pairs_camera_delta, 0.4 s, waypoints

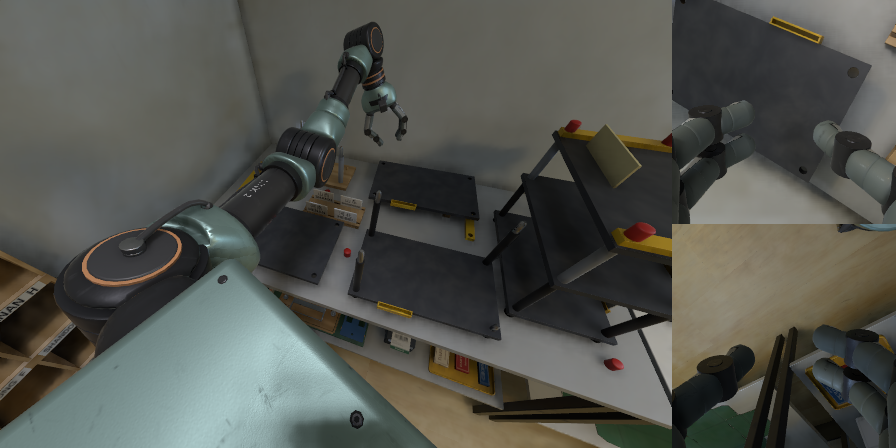R 344 574 473, 17 65 74, -61 -52 60, 36, tips 0 -27 145, 12 26 147, -12 26 147. L 155 -253 684, 39 66 64, -92 27 28, 36, tips 0 27 145, 12 -26 146, -12 -26 147. Base. Head 40 50. Camera 1402, 0 -64 -77

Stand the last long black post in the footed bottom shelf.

R: position x=+0 y=+0 z=+0 rotation rx=+0.0 ry=-0.1 rz=+0.1 grip=+1 thumb thumb_x=+0 thumb_y=+0 thumb_z=+1 index index_x=+0 index_y=+0 index_z=+0 middle middle_x=+0 middle_y=+0 middle_z=+0 | L: position x=-63 y=-14 z=+23 rotation rx=-5.7 ry=-14.2 rz=-17.7 grip=-1 thumb thumb_x=+0 thumb_y=-1 thumb_z=+0 index index_x=+0 index_y=+0 index_z=+0 middle middle_x=+0 middle_y=+0 middle_z=+0 | base forward=+0 left=+0 turn_left=+0.0 | head pan=-0.7 tilt=+0.0
